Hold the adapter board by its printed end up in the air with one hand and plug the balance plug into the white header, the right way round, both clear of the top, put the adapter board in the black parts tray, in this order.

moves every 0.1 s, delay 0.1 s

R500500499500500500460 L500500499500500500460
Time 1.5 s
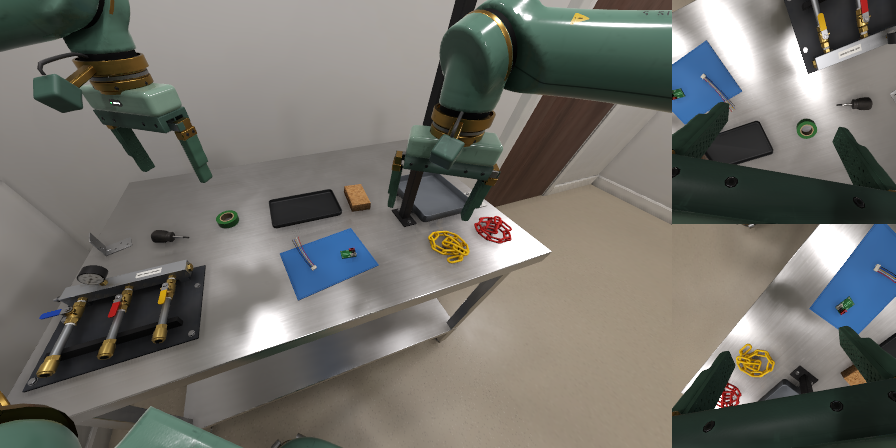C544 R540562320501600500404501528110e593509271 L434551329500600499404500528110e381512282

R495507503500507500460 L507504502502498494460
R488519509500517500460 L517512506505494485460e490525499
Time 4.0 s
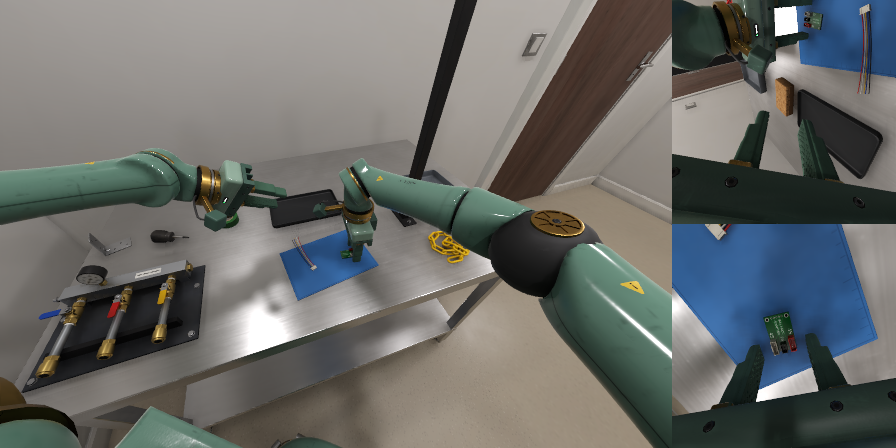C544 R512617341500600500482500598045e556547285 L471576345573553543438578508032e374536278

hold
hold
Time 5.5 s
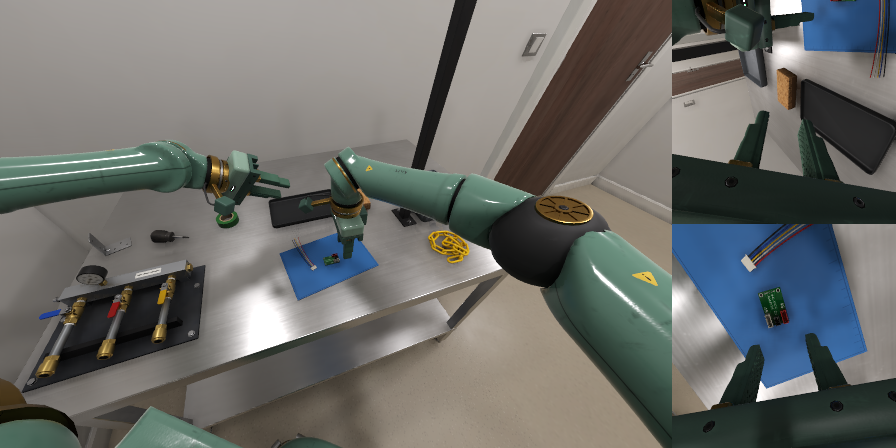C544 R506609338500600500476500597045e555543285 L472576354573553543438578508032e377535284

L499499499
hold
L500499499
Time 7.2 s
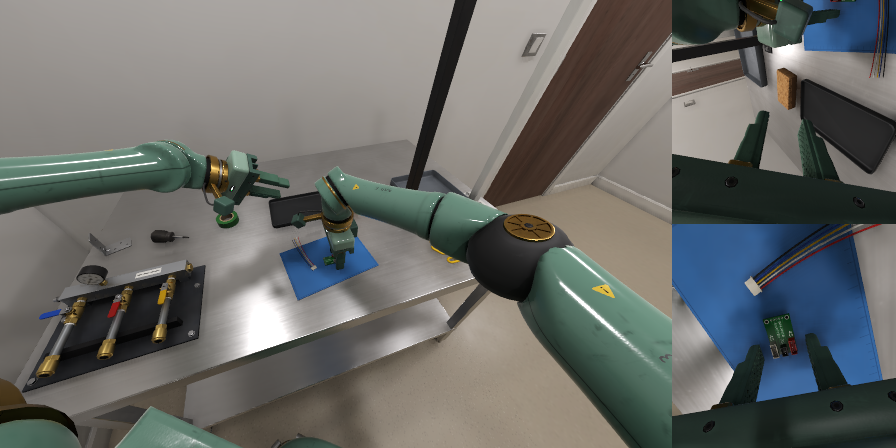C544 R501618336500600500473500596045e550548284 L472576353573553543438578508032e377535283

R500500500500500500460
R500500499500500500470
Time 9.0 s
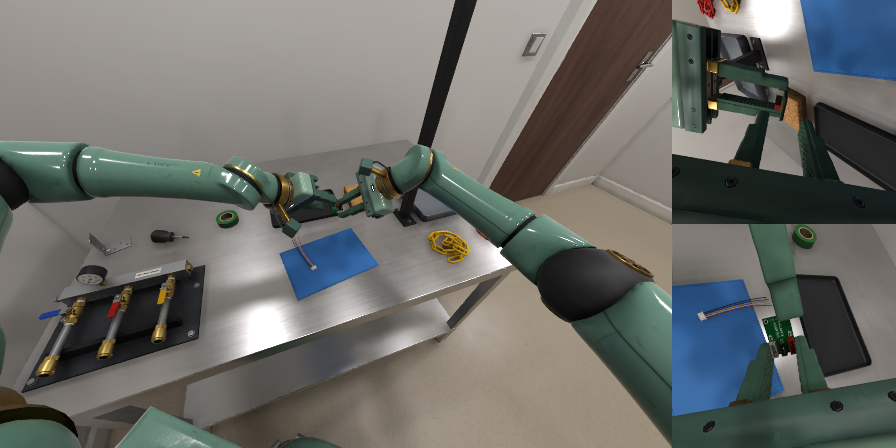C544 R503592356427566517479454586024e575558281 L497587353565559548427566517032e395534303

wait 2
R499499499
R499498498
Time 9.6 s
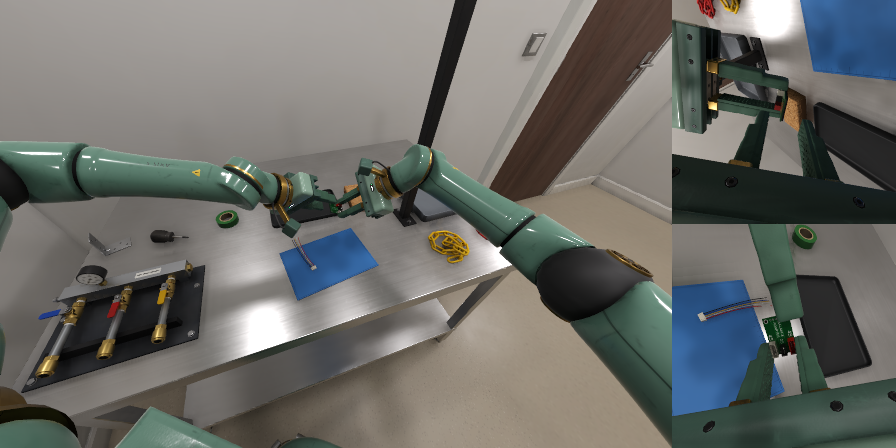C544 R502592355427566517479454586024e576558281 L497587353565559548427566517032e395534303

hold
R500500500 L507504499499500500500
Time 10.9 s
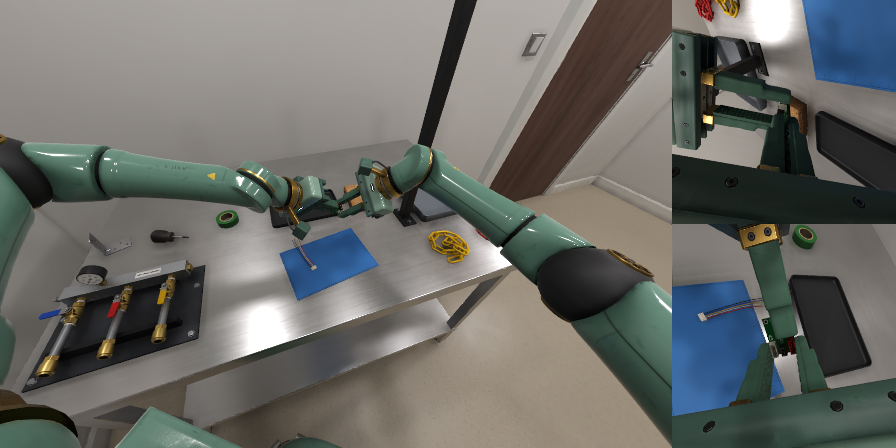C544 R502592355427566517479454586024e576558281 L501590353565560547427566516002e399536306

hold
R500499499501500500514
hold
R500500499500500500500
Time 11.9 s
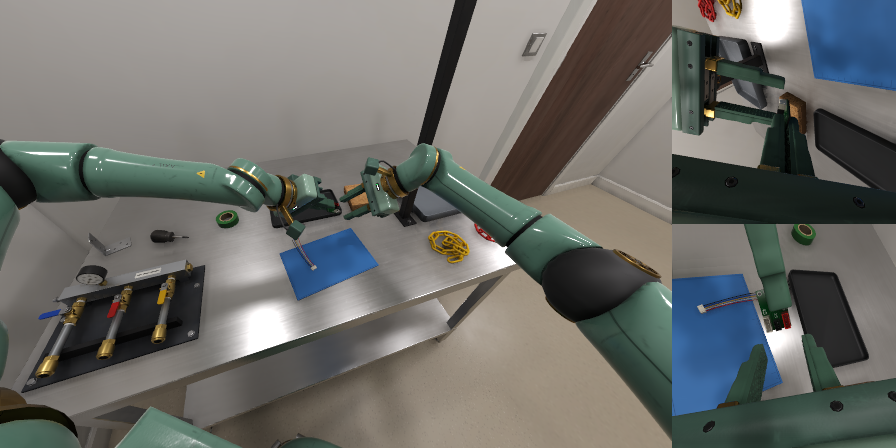C544 R507592356427566516476452585038e578557281 L498586351565560547427567514002e396533303

R490508481514475486500 L488496502483491489500
R482509475518469482500 L484496504478488486500
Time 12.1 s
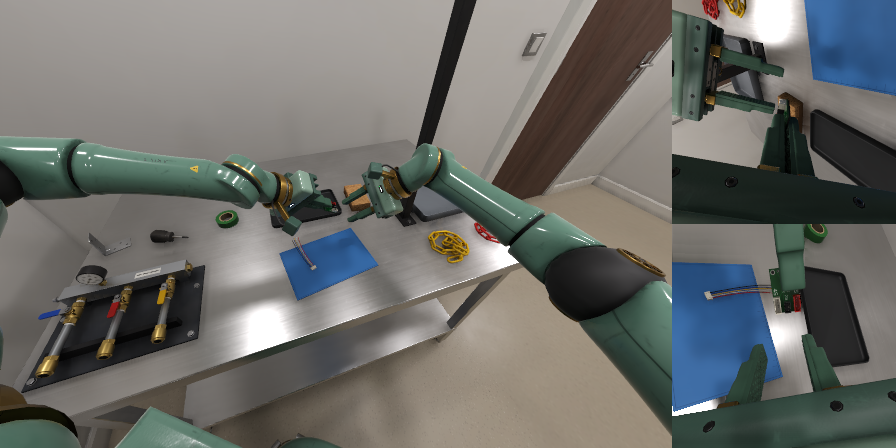C544 R506594353430571512460448576038e576556281 L496586351566561544431572503002e393532301

R480509475519467482500 L484497506477488485500
R480510476519466482500 L485498508477488485500
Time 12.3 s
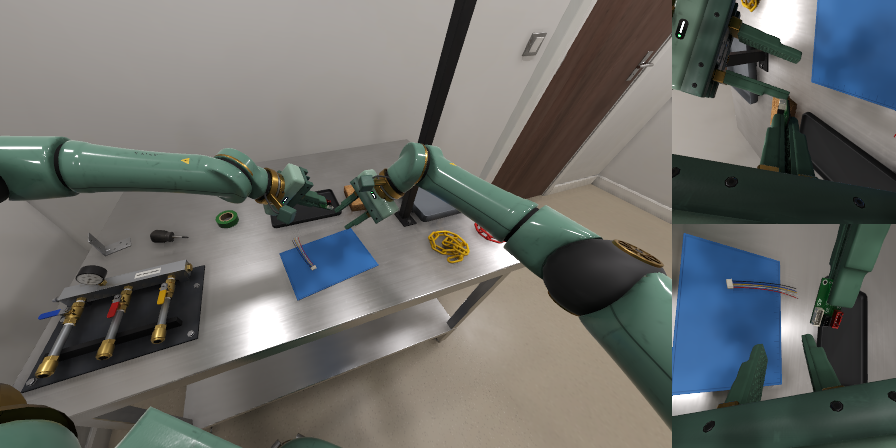C544 R502596348439579507436446555038e574553283 L492585352569561540440578483002e391532299

R480510478519466481500 L485498509477488485500
R479509479519466481500 L485498509477488485500
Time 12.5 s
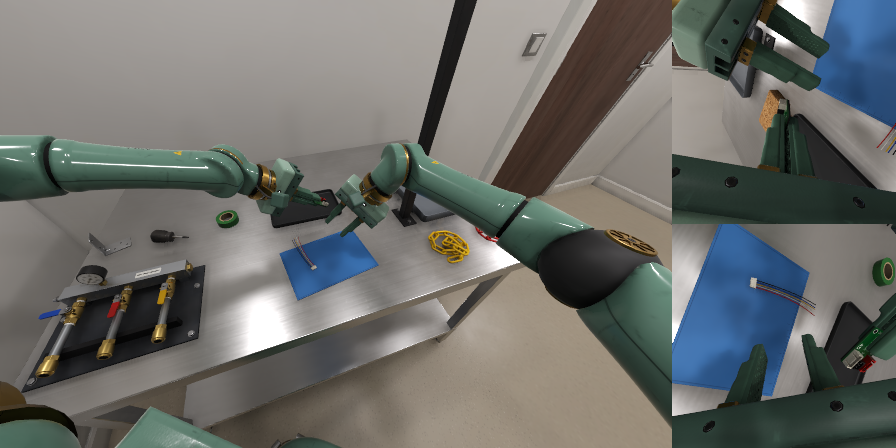C544 R498599342449586504418450527038e570550284 L489585354572560535452580464002e389532298

R479509479519467482500 L486499509476488485500
R480510480519467482500 L486499509476487485500
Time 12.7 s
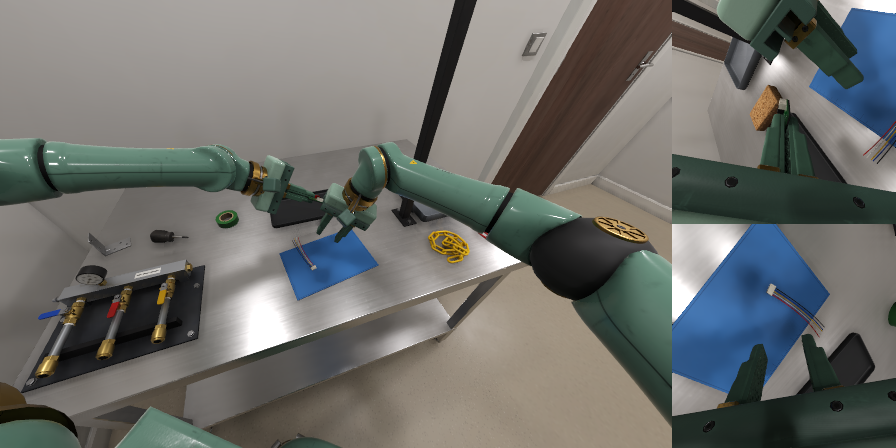C544 R494601339457590505410457505038e568548284 L487584356575558533461578451002e389533297

R480512482519467482500 L486498509477487485500
R483512485518470484500 L487497508479489486500
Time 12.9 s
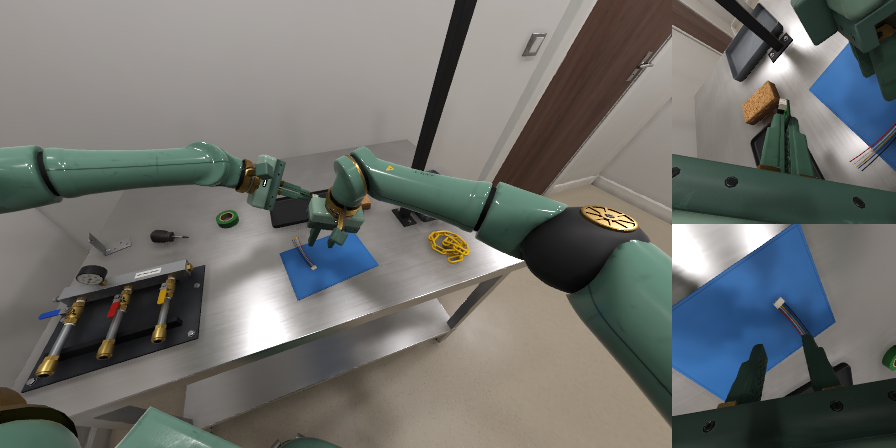C544 R489604334471595511408476469038e561543285 L483584359579554529479568430002e387538295

R490511491514475487500 L491497505483491489500
R496508496509484491500 L495498502489494493500
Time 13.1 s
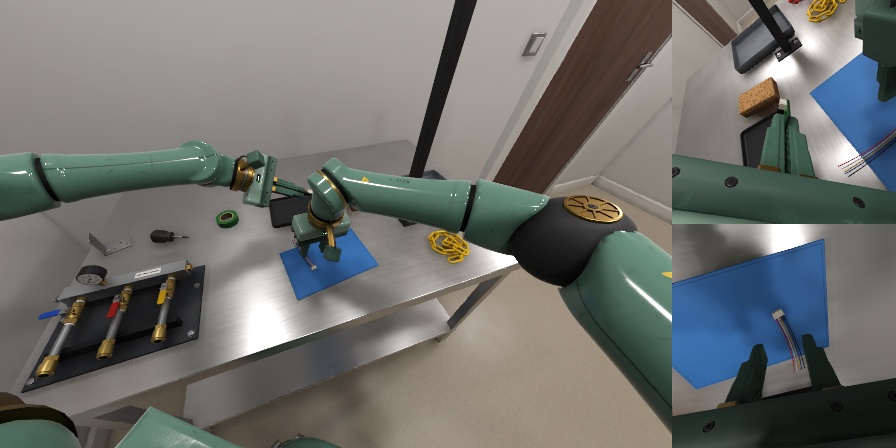C544 R486606331478596517414488451038e560542285 L481584361581551528489560421002e386539295

R499504498504493496500 L498499501
L500500500499499499500
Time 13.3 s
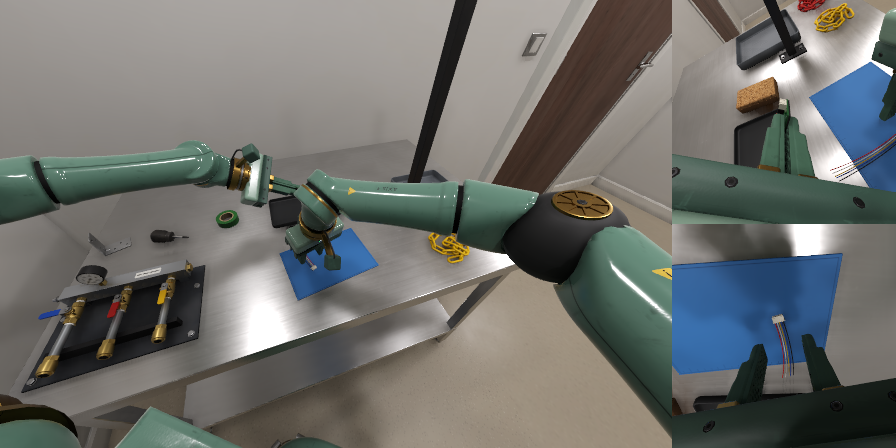C544 R485608331482596521421499439038e557541285 L479583361583549527497553415002e386540294

hold
hold
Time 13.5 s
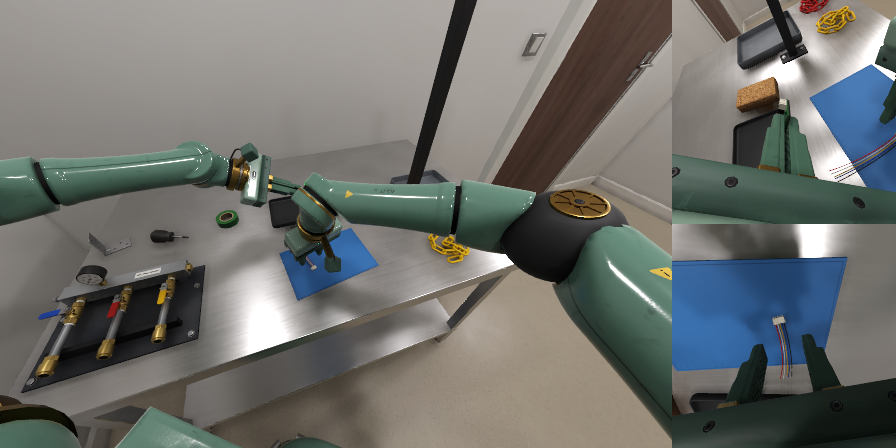C544 R485608331483596522422500438038e557541285 L479583362583548528498552415002e386540294

R500509500 L500499499
R500519501
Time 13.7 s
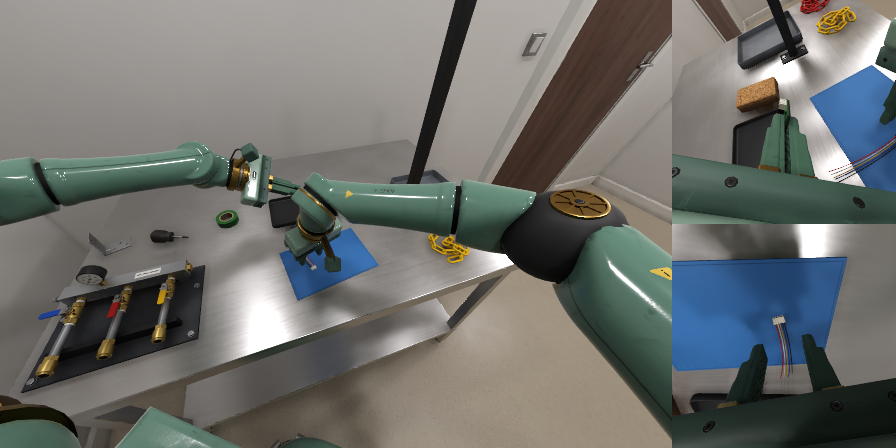C544 R485609331483596522422500438038e557542285 L479583362583548528498552415002e386540294

R500518501e497515499
R500512500e499512499
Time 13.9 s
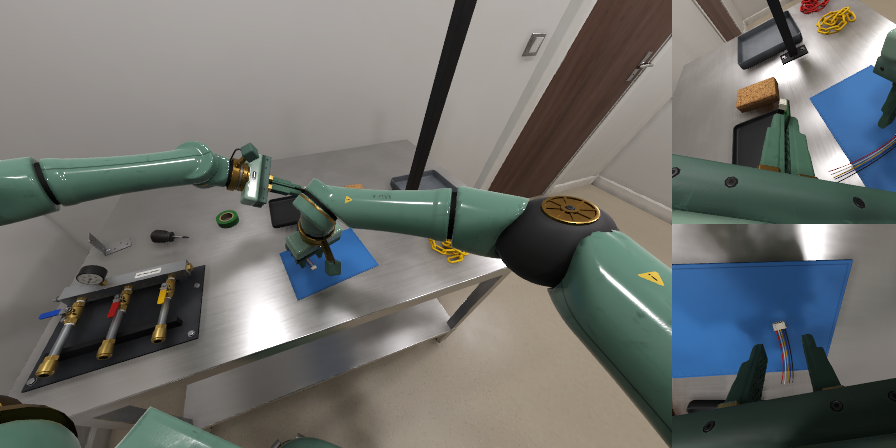C544 R485614331483596521421500438038e556545285 L479583361583549528498552415002e386540294

R500507499
R500504500
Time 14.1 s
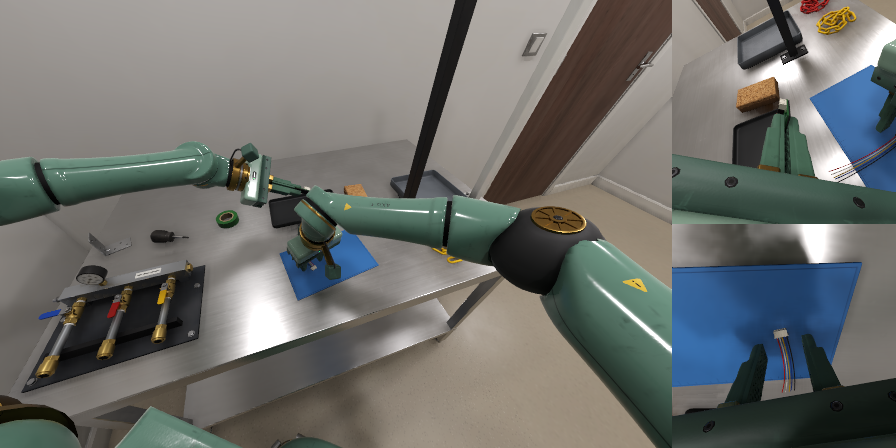C544 R485616331483596521421500438038e556547285 L479583362583549528498552415002e386540294

hold
R500500499
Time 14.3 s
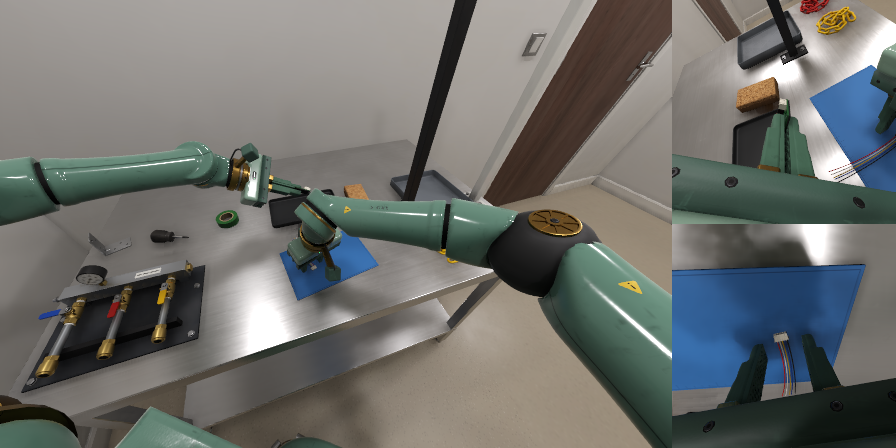C544 R485617331483596521421500438038e556547285 L479583361583549528498552415002e386540294

hold
hold
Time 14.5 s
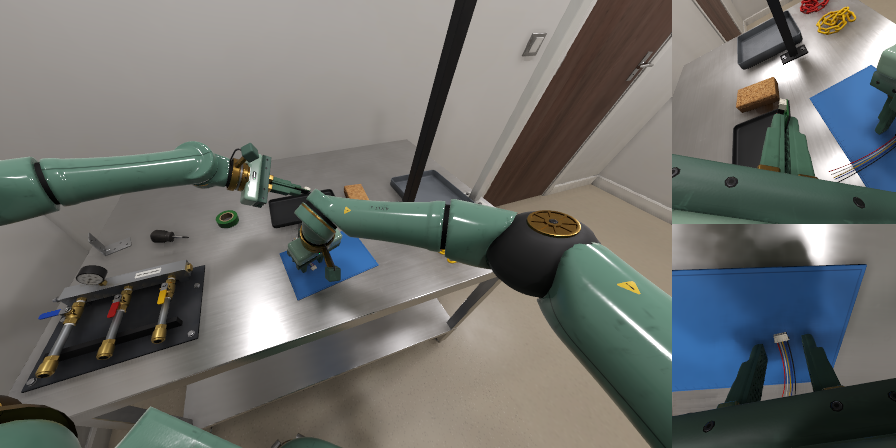C544 R485617331483596521421500438038e556547285 L479583361583548528498552415002e386540294

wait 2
R500499500500500500471
hold
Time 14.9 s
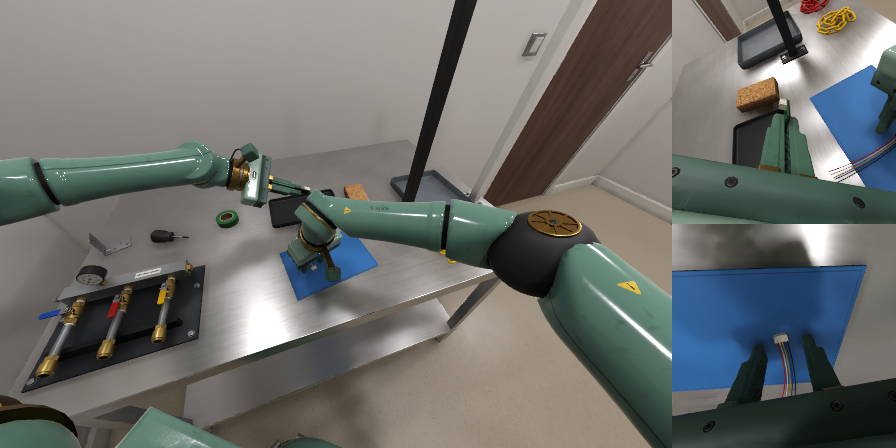C544 R485617331483596522421500438038e556547285 L479583361583549528498552415002e386540294

hold
hold
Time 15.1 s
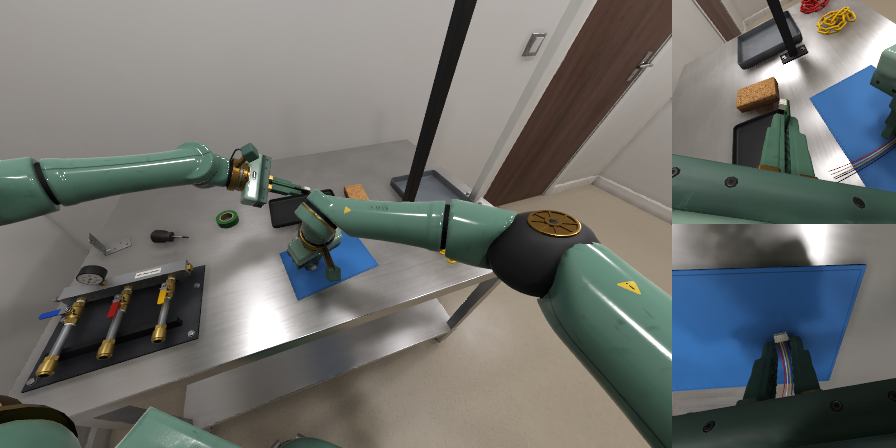C544 R485617331483596521421500438014e556547285 L479583361583549528498552415002e386540294

R502496501500502501500
R504488503500505503500
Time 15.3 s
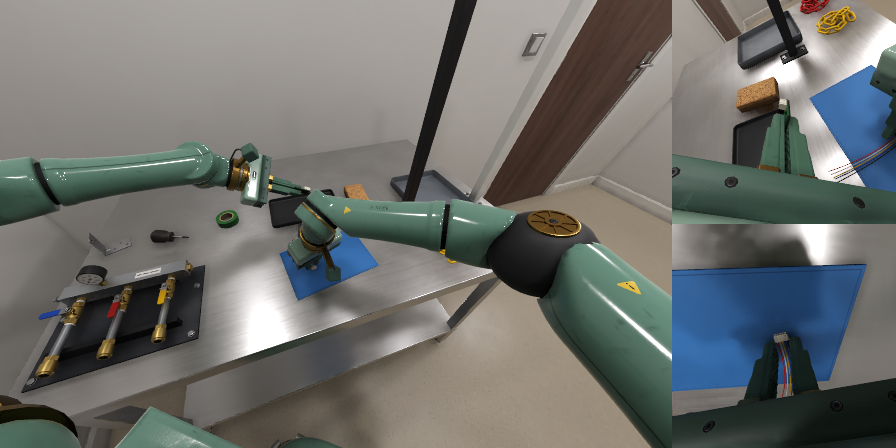C544 R485616331482596522421499439014e556547285 L479583361583548528498552415002e386540294

R509480511500510507500
R518475522499517512500
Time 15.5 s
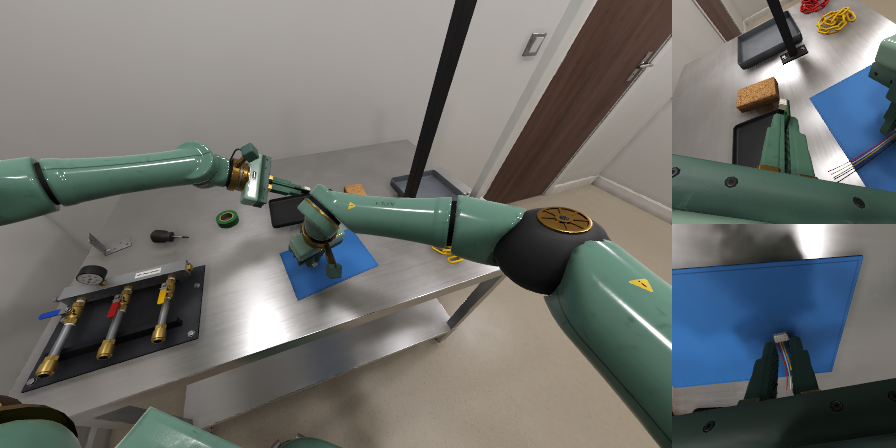C544 R487612334480595523417495445014e560545285 L479583361583548528498552415002e386540294

R525474530499522515500
R528476534499523516500
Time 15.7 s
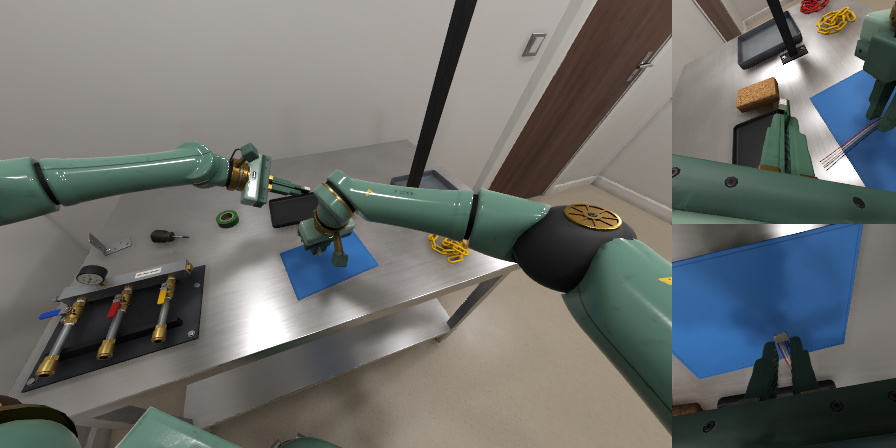C544 R492606340473593526410485460014e566545285 L479583361583548528498552415002e386540294

R529479536499523516500
R530481536500523516500
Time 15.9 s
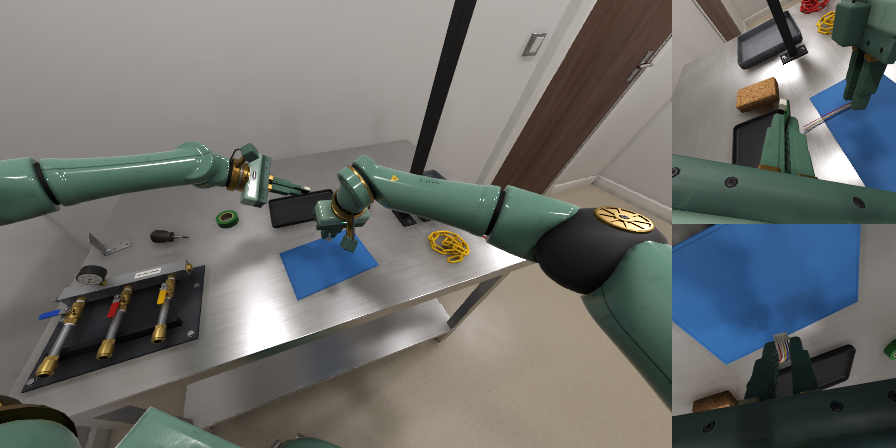C544 R497602346468590529407476472014e569545284 L479583361583549528498552415002e386540294

R530482537500523516500 L506502499496502501500
R530482538500524516500 L517507499489506501500
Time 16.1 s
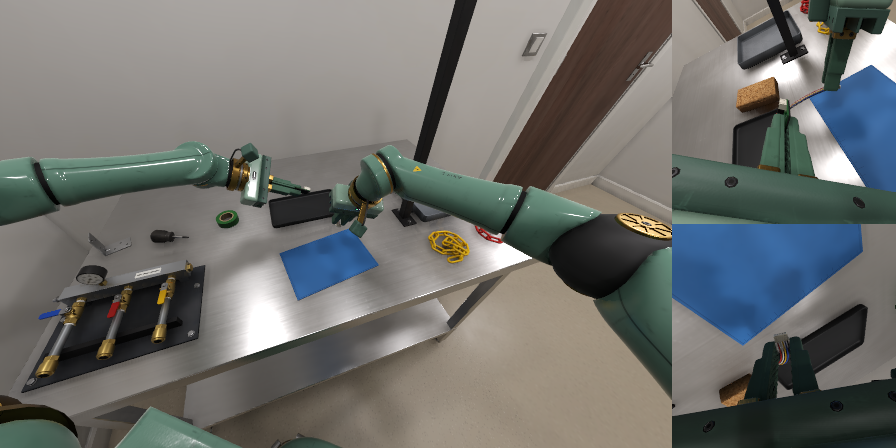C544 R505597357462585536408461493014e575547283 L480584361583550525496550414002e387540295

R525484533500522514500 L527512499485508502500e527511524
R516487524500517511500 L534514500484508502500e534517526
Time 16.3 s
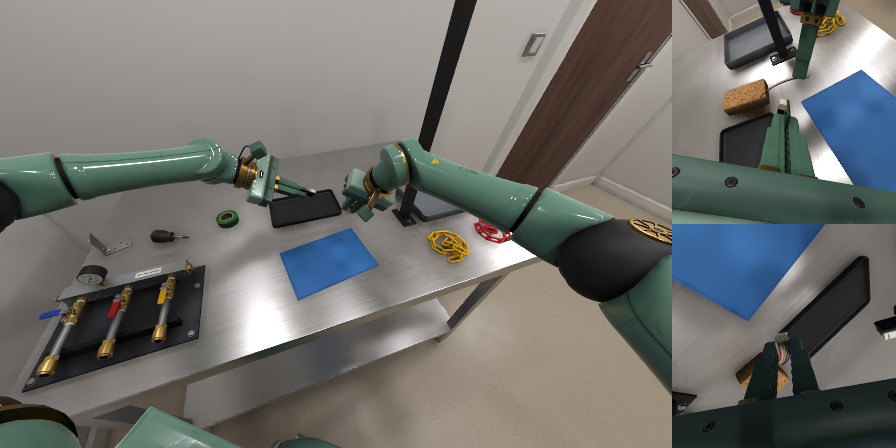C544 R510595363460582541412453506014e576548283 L484586361584552517492542410002e389540298

R508492514500511508500 L536515500484508502500e540519526
R502496505 L537515499484508502500e545520525
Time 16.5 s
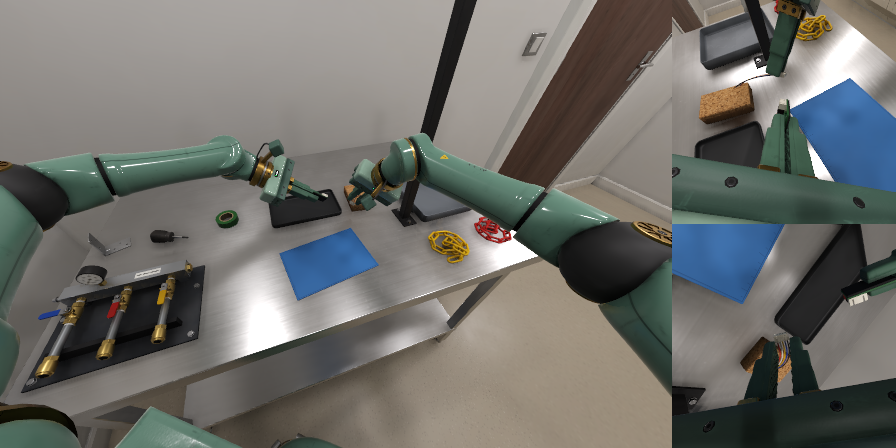C544 R513592368458578546418446517014e577549282 L494590361584555501483528405002e401546307

L532514498485507502500e542519519
L523511497488506501500e534516512
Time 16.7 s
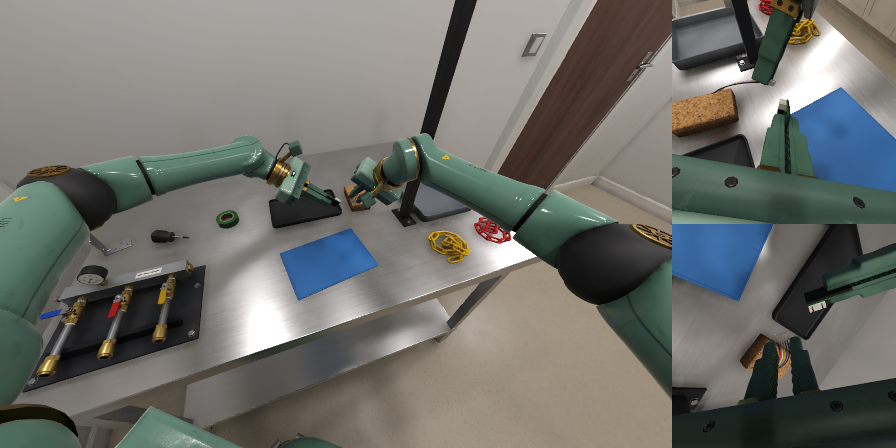C544 R513592368458578547418445518014e577549282 L500593361583556492478518404002e407549309

L513506497492504501500e522509507
L505502498e509504503
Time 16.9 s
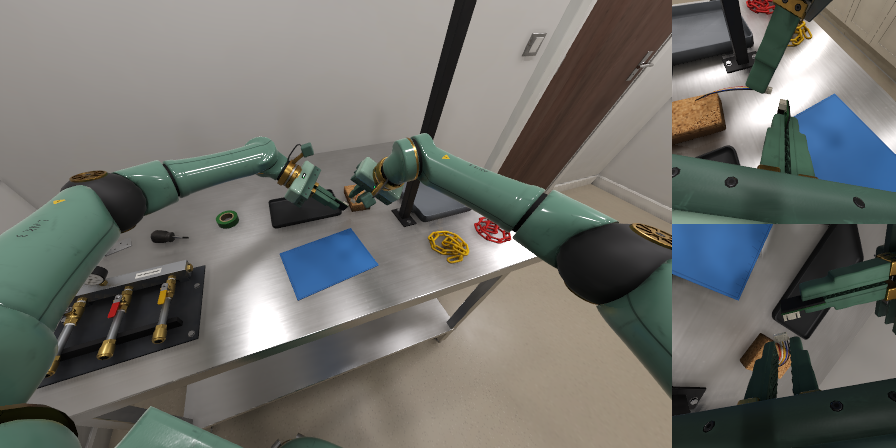C544 R513592368458578547418445517014e577549282 L505595361582555483474509404002e417553313

hold
L500499499
